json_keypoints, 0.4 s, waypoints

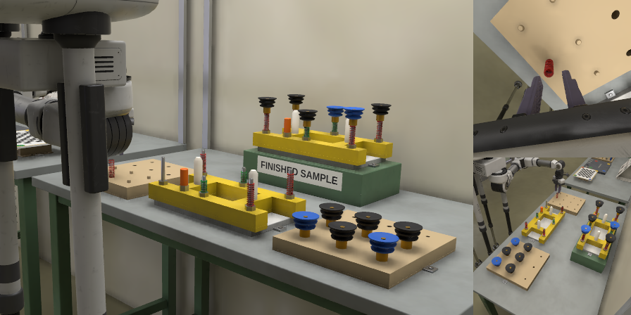R 540 385 77, 1 0 -100, 92 -40 1, 32. Base. Camera -397 -976 407, 71 67 -21, 69 -72 2
{"arm": {"points": [538.7, 385.0, 196.8, 515.8, 394.9, 76.6, 563.3, 374.4, 77.0]}, "base": [0.0, 0.0, 0.000]}

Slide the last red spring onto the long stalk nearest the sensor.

{"arm": {"points": [536.1, 390.1, 154.2, 512.9, 400.5, 34.1, 560.4, 380.0, 34.3]}, "base": [0.1, -0.1, 0.000]}
